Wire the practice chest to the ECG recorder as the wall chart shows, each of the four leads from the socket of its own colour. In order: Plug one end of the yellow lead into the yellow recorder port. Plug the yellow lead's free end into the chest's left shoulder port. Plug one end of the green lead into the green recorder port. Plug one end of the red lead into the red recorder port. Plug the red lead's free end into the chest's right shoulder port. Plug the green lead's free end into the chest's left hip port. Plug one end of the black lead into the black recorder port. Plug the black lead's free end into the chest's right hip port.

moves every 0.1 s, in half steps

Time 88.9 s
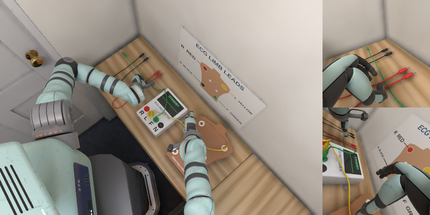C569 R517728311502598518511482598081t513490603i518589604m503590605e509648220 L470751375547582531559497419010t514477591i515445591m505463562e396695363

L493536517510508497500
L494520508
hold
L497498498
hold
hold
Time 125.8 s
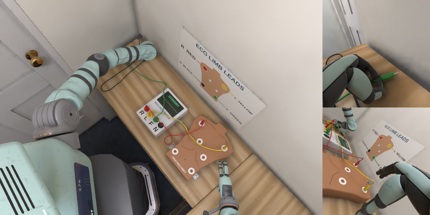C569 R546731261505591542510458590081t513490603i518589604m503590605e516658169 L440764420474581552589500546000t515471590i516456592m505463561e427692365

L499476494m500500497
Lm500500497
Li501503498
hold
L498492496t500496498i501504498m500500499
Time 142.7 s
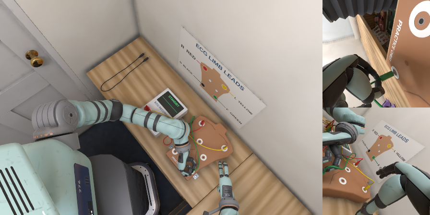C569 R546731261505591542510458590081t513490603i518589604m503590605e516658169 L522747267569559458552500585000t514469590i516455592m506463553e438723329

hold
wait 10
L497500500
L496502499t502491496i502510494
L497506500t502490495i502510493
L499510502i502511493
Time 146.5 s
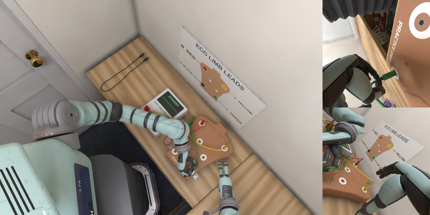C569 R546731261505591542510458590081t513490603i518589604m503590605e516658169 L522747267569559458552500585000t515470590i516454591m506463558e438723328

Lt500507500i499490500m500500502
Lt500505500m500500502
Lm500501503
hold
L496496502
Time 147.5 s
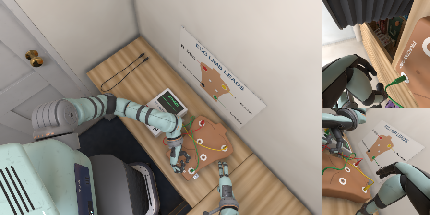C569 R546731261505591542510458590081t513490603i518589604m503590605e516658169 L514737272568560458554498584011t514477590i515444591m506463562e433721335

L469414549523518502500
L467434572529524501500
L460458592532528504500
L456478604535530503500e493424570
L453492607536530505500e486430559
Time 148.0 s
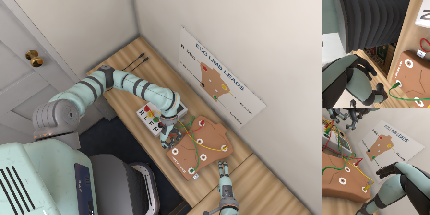C569 R546731261505591542510458590081t513490603i518589604m503590605e516658169 L503726296557573463572476565011t514477590i515444591m506463562e434702357

L454498606539532504500
L456500607541532505500
L456500607542534504500
L454500606542534504500
L453500607544534505500
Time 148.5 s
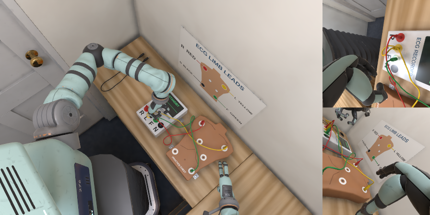C569 R546731261505591542510458590081t513490603i518589604m503590605e516658169 L490727325545586477588461528011t514477590i515444591m506463562e428683370

L453502607545536506500
L453502604546536504500e469458515
L453502604545534503500e462466512
L453502604545534503500e456468510
L452502606545534503500e454472506
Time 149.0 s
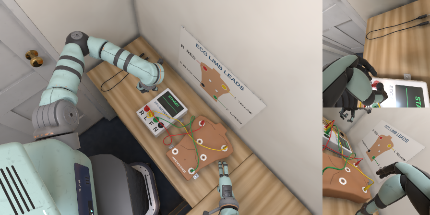C569 R546731261505591542510458590081t513490603i518589604m503590605e516658169 L477728355539592501590462481011t514477590i515444591m506463562e417671374

L452500606544534505500e448474504
L450502605544532505500e446480500
L452508606542532504500e440480498
L451514603540532502500e443488493
L454534596540530502500e447506491
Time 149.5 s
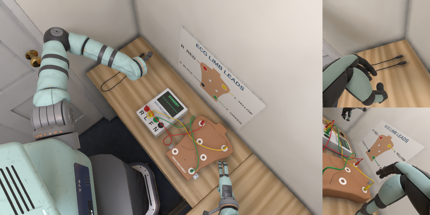C569 R546731261505591542510458590081t513490603i518589604m503590605e516658169 L465732385540589523580479443011t515477590i515444591m506463562e400664374

L459554586538528503500
L466568569533524502500
L472574554529522501500
L479570539524518501500
L483560530519512501500
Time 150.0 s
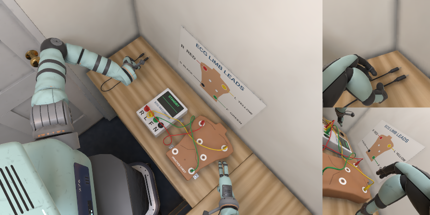C569 R546731261505591542510458590081t513490603i518589604m503590605e516658169 L458750401544582537566498425011t515477590i515444591m506463562e393674371

L486548522
L489534514503502500500
L494516508
hold
hold
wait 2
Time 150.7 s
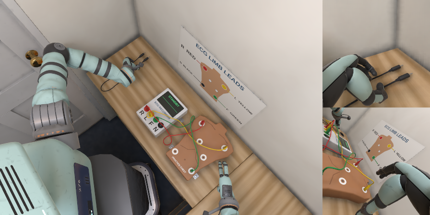C569 R546731261505591542510458590081t513490603i518589604m503590605e516658169 L456757404545581538565500424011t515477590i515444591m506463562e393680369

L511506508
L526514522
L534518525e536520502
L534520525500502500500e539518501
L526522522e537518500
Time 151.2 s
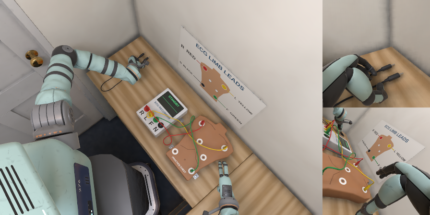C569 R546731261505591542510458590081t513490603i518589604m503590605e516658169 L463762410545581538565500424011t515477590i515444591m506463562e399684369

L518524516e533514499
L510520507e524514498
L506512502
L502506501
hold
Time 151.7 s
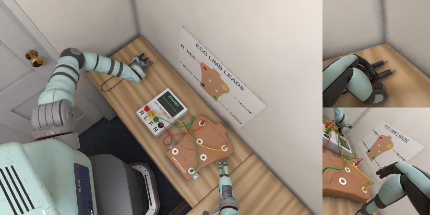C569 R546731261505591542510458590081t513490603i518589604m503590605e516658169 L466767413545581538564500423010t515477590i515444591m506463562e405687369

hold
Li499500501
Lt500498501i500502501
L494500501t500495501i500504501
L493498502e505492504
Li500505500
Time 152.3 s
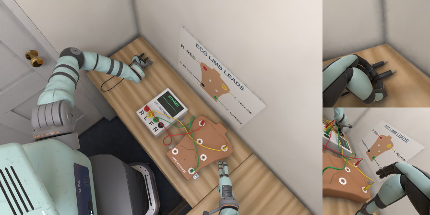C569 R546731261505591542510458590081t513490603i518589604m503590605e516658169 L466767413545581538564500423006t516474591i515447592m506463562e405686369

L497498500i500505500
Li500505500
Lt499498499i500505500
Lt499497499i500505500
Lt499496500i500505500
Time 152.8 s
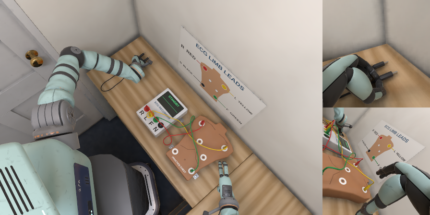C569 R546731261505591542510458590081t513490603i518589604m503590605e516658169 L466767413545581538564500423001t515472591i515453592m506463562e405686369

L498492496t500499499i501501499
L498484496t500497497i501503497m500500498e502484507
L497472498t500495497i501505496m500500497e503478510
L497466498t500497498i500503498e497476508
L496476495t500498499i500502499m500500497e496486505
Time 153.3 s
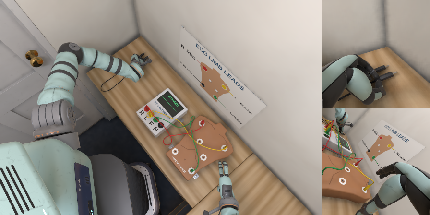C569 R546731261505591542510458590081t513490603i518589604m503590605e516658169 L465762413545581538564500423001t515472590i516454592m506463560e404681371

Lm500500497e503496502
hold
Lt501497499i501503499m500500498
hold
R497498500 L497492498t501496498i501504498
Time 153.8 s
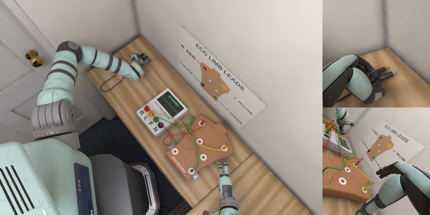C569 R546731261505591542510458590081t513490603i518589604m503590605e516658169 L465762413545581538564500423001t515472590i516454592m506463556e404680371

R488496513498500499500 L495474494m500500499
R479494529497500500500 L493452490496496499500t500495498i500505497m500500498
R470494547494500501500 L491430481486490502500
R462494562492500501500 L489412477478484503500t500494498i501505497m500499498
R455492574487500501500 L490394473468478503500t501494498i501505498
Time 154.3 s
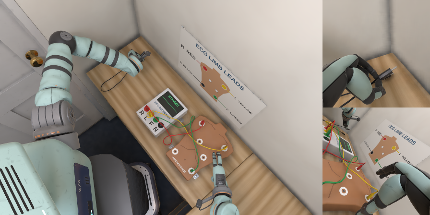C569 R540730272504592538510462592081t513490603i518589604m503590605e517658177 L463747410542585533570493429000t515470590i516455591m506463554e403666374

R451492583487500501500 L492384467462474504500t500493497i501506497
R449492586486500502500 L497386453459472505500t501493496i502507496m500500499
R449490586484500501500 L502394437455470504500t501491496i502508496
R448490584486500499500 L509420414451468506500i501509495
R452492579487502501500 L517452396451466506500i497507496
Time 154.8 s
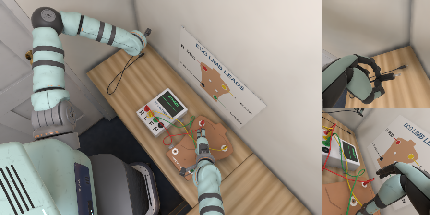C569 R526729295503597525511475596081t513490603i518589604m503590605e515650202 L463721394533594508586473457000t514469590i520456591m506462553e404640373

R457492568490500500500 L524478386449466505500t502492496i497507496
R464492558493500500500 L527492383446466505500i500509495
R472492544494500501500 L527496379446466505500
R480494530 L527496379448466506500
R488494513 L526498377449466505500
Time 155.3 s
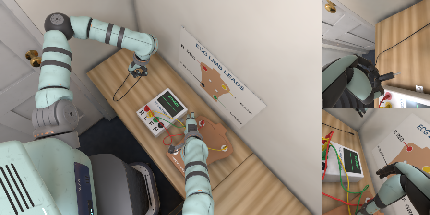C569 R518728310502598517511482598081t513490603i518589604m503590605e507644223 L470719362531591474595468502000t513469590i518456592m506462553e410650375

R494496501 L526498377448466504500
R498496496500500500500 L526498377449466505500
L525500379452466504500
L525510382453468503500
R497498498 L524522386455470504500
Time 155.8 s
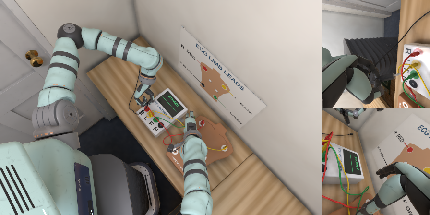C569 R517728311502598517511483598081t513490603i518589604m503590605e506643224 L478720328540575447589482542000t513469590i518456592m506462553e414664375

L521550414460472503500
L518574446466476502500
L521576475474482501500
L525564496483488500500
L530540507490492500500
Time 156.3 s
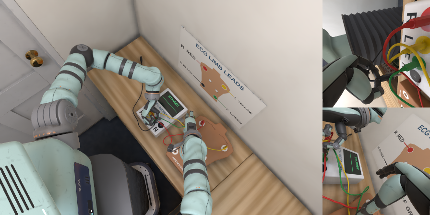C569 R517728311502598517511483598081t513490603i518589604m503590605e506643224 L485736316549560437579499561000t513469590i518456592m506462553e415686370

L529516511
L517502507t502492497i499508496
L504498501t502495498i499505497
Lt502496499i499504498
Li499505497
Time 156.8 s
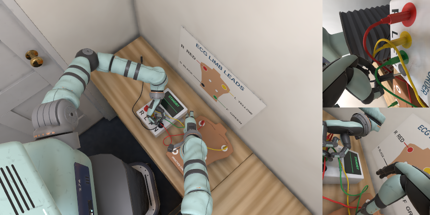C569 R517728311502598517511483598081t513490603i518589604m503590605e506643224 L489739318550559437578500562000t513469590i517456592m506462553e418689368

hold
hold
hold
L498496496
hold
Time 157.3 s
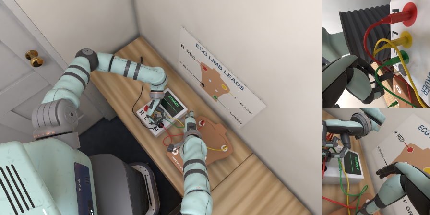C569 R517728311502598517511483598081t513490603i518589604m503590605e506643224 L489739317550559437578500562000t513470591i516456592m506462553e418689368

hold
hold
L504500498488500499500
L507504498476500495500e503540480
L507506498474500495500e500550473
L502504497477498498500e499544474
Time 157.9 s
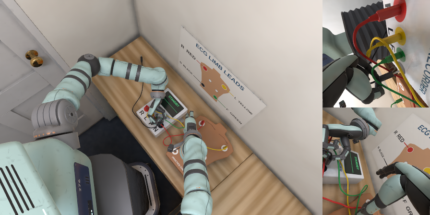C569 R517728311502598517511483598081t513490603i518589604m503590605e506643224 L490740317552548429578507562000t513470591i516456592m506462553e418696365

L498500493487498498500
L492498491e491518488
L490498490e491518488
L492498491e493512492
Le498506496
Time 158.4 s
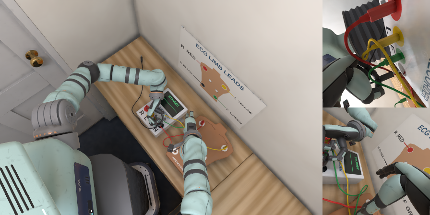C569 R517728311502598517511482598081t513490603i518589604m503590605e506643224 L489740316553543427578510562000t513470591i516456592m506462553e416701362

L498496496
hold
hold
L497500498
L497502498
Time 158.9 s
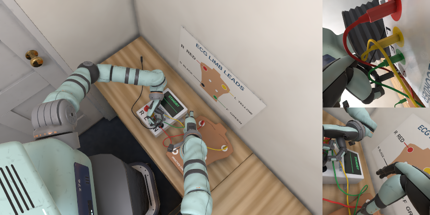C569 R517728311502598517511483598081t513490603i518589604m503590605e506643224 L489740316553543427578510562000t513470591i516456592m506462553e416701361

L500504497
L498504499
L499504502502500501500
L499502504506500502500
L499500504513500502500
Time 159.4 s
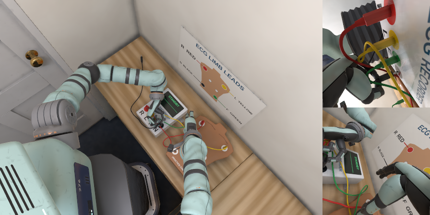C569 R517728311502598517511482598081t513490603i518589604m503590605e506643224 L489742316552546428578509562000t513470591i516456592m506462553e416702361

L499500504519500501500
L499502502523502502500t502493497i501507496
L498504499525502503500t502492496
L498502499516500502500i502509495
Lt502491495i502510494
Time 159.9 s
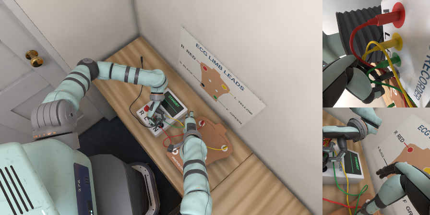C569 R517728311502598517511482598081t513490603i518589604m503590605e506643224 L489743317551559437578500562000t514469591i516455593m506462553e416698363

Lt502490495i503511493
hold
Li502510493
hold
hold
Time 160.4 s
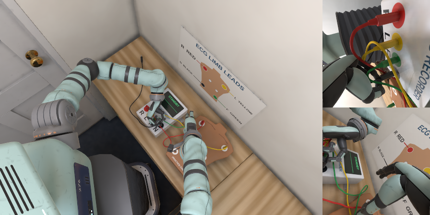C569 R517728311502598517511482598081t513490603i518589604m503590605e506643224 L489743317551558437578500562000t515469591i516455593m506462553e416698363

hold
L497502500
L499504502i502511493
L499506502
L500510500
L500512500
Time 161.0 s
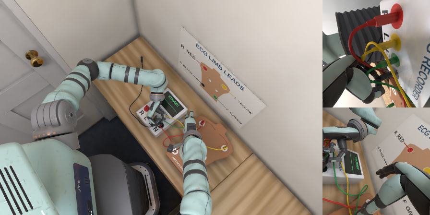C569 R517728311502598517511482598081t513490603i518589604m503590605e506643224 L489744317551558437578500562000t515469590i516455592m506462553e417699363

L500514500
L500516503
L500512503
hold
hold
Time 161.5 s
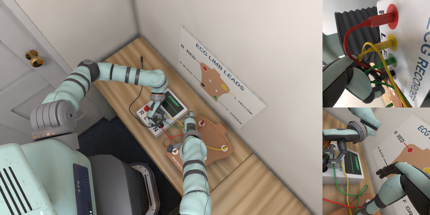C569 R517728311502598518511482598081t513490603i518589604m503590605e506643224 L489745317551558437578500563000t515469590i516455592m506462553e417699363

hold
L498506499
L498502499t501493496i502509495
L497498498t501494497i502507496
L497494498t500495498
L497490498t500496498i501506497
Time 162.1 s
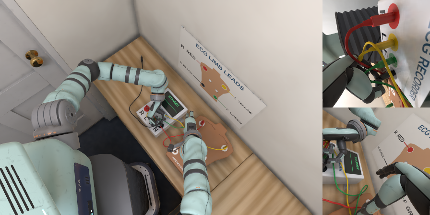C569 R517728311502598517511483598081t513490603i518589604m503590605e506643224 L489744317551559437578500562000t516469590i517455593m506462553e417699363

L497490500
Lt500497498i499505497m500500501
L497492498m500501502
hold
Lm500500502
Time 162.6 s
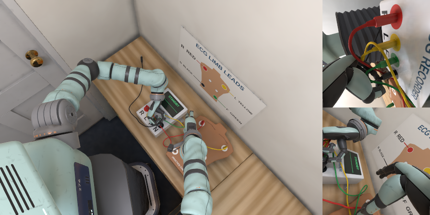C569 R517728311502598517511483598081t513490603i518589604m503590605e506643224 L489743318551559437578500562000t516469591i516456592m506463554e416699363

Li500504498
Lt499497499m500500502
hold
hold
R507500483506496499500 Li501503498
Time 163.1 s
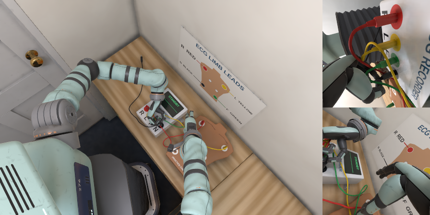C569 R517728311502598517511483598081t513490603i518589604m503590605e506643224 L489743318551558437578500562000t515469591i516456593m506463556e416699363

R519502467513490499500 L498494499t500500499i500499498m500500502
R529504454517482500500 L492482507t499505500i499492499m499500504
R535506449522478501500e524528448 L483466517t500507500i499490499m499500504
R535504449523478502500e519528454 L477446525502502501500t500508500i499491500m500500504
R533504452522478501500 L476432532508504503500t500506500m500500502
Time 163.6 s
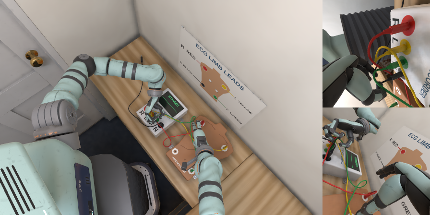C569 R525729301497594534496466594081t513490603i518589604m503590605e514651209 L486737321550559437578500562008t514475591i515446591m505463561e413693367

R528504459516482499500 L475434554521506508500m500500502
R521504468512488501500 L475442578537512515500t500501500
R511500481 L476464594546516519500t500499500
L474486603552518521500
R497498498501500498500 L474498603555518520500
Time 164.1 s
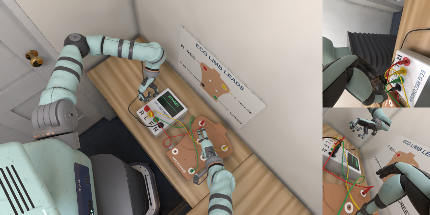C569 R530731294493591542487458590081t513490603i518589604m503590605e515655204 L479726344535584457586491551011t514478591i515445591m505463562e415671374

L475504601556518522500
R497496498 L475504598558518523500
L477504595558518523500
R500496497 L477510595558518523500
L476518594559518521500
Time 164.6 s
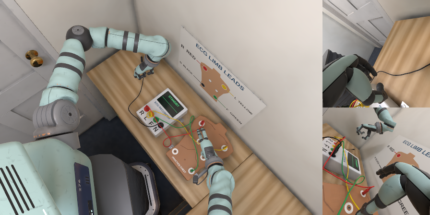C569 R530731294494591542486458590081t513490603i518589604m503590605e515655203 L472729373512599502595488530010t514477591i515445591m505463562e420664375

L476536589559518521500
L478556583556518522500
L482572569553516519500
L485580551547516517500
L488574536538512513500
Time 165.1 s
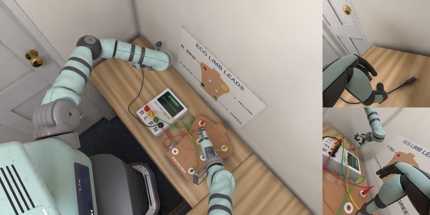C569 R530731294494591542486458590081t513490603i518589604m503590605e515655203 L466745396498588548599497511010t514477591i515445591m505463562e425677372

L491564528527510507500
L493550522515506503500
L492536514506502502500
L496518505
hold
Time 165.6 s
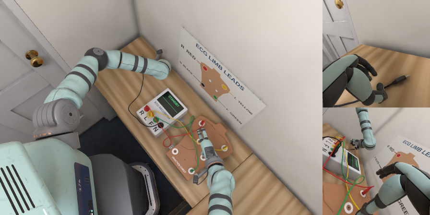C569 R530731294494591542486458590081t513490603i518589604m503590605e515655203 L464757402496581559600500507010t514477591i515445591m505463562e428687368

hold
hold
L497510518500498500500
L497524538500494500500
L499532539500494500500
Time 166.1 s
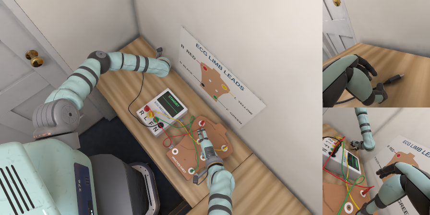C569 R530731294494591542486458590081t513490603i518589604m503590605e515655203 L464761408494581558600500510010t514477591i515445591m505463562e430690366

L499534532500496500500
L497528520501498498500
L497518510
L496508502
hold
